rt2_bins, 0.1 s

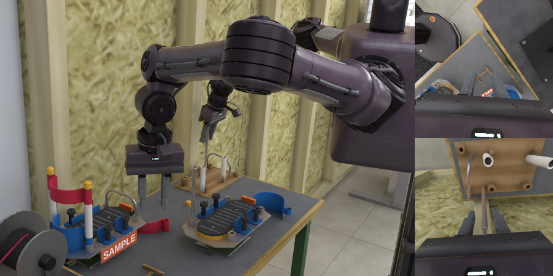R 585 -488 139, 23 -6 -97, 26 97 0, 36. L 465 298 278, 0 -1 -100, 86 50 0, 32. Base. Camera 114 1161 760, 26 -90 -34, -96 -29 5

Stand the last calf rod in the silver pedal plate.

0 128 128 128 128 128 128 254 128 128 128 128 128 128 181 128 128 128
